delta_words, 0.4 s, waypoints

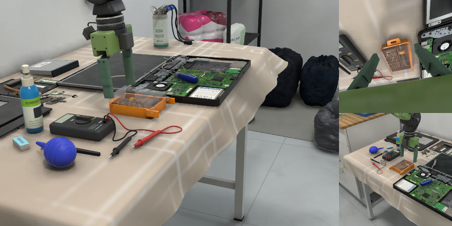R -127 332 1007, 8 100 -3, 40 0 91, 94. Base. Camera 386, -1 37 93, 100 3 0

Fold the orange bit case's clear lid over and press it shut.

R right 6 up 5 near 3 tipaway 2 tipleft 5 B500500500
